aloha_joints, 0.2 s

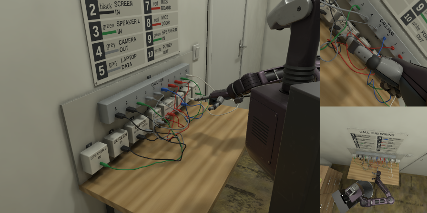R joints 97 38 -98 131 -139 55 -116, 448 32 990, 26 15 -95, 66 70 29, 30, tips 97 34 43, 23 120 82, 5 34 54, -8 32 50, -18 32 46. Torso joints 626. Base. Camera -424 430 1422, 90 -18 -40, -21 -98 -5
[1.685, 0.663, -1.719, 2.283, -2.424, 0.952, -2.022, 0.38, 0.097, 0.034, 0.043, 0.023, 0.120, 0.082, 0.005, 0.034, 0.054, -0.008, 0.032, 0.050, -0.018, 0.032, 0.046, 0.626, 0.000, 0.000, 0.000]

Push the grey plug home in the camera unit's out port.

[1.750, 0.689, -1.652, 2.319, -2.346, 1.055, -1.884, 0.38, 0.097, 0.034, 0.043, 0.023, 0.122, 0.079, 0.005, 0.034, 0.055, -0.008, 0.032, 0.050, -0.018, 0.032, 0.046, 0.626, 0.000, 0.000, 0.000]
